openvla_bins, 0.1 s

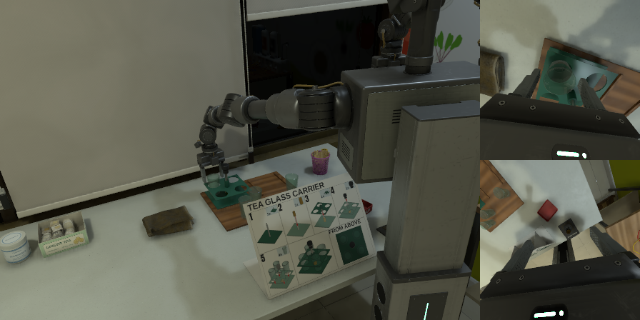R 522 -246 1364, 7 89 44, 100 -9 3, 110. L -119 75 1696, 7 89 45, 86 -28 42, 74. Base. Camera 913, -7 -89 -44

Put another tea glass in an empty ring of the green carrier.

128 128 128 128 128 128 255 128 117 123 128 128 128 173 128 128 128
